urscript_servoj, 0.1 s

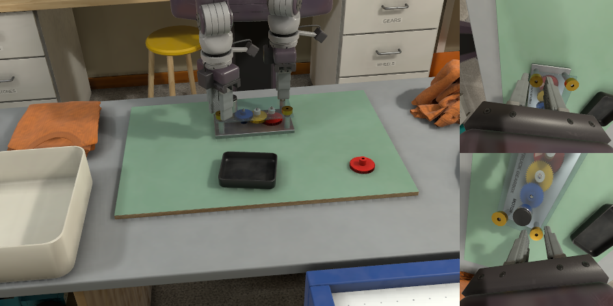R joints -17 34 28 92 0 26 65, 438 -71 843, -1 0 -100, 74 67 -1, 32. L joints -21 28 26 115 1 11 -66, 349 76 844, 0 0 -100, 100 6 0, 32. Torso joints 698. Base. Camera 1485 22 1493, -80 -6 -59, -4 100 -5
servoj([-0.3031, 0.5967, 0.4895, 1.6026, 0.0001, 0.4586, 1.1386]) # right
rq_move(168) # right
servoj([-0.3719, 0.4901, 0.4476, 2.0119, 0.0130, 0.1923, -1.1537]) # left
rq_move(168) # left
set_torso([0.698])
set_base([0.000, 0.000, 0.0000])

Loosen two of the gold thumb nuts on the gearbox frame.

servoj([-0.3058, 0.5962, 0.4960, 1.6032, -0.0061, 0.4464, 1.6704]) # right
servoj([-0.3714, 0.4948, 0.4564, 2.0031, 0.0079, 0.1899, -1.6727]) # left
set_base([0.000, 0.000, 0.0001])
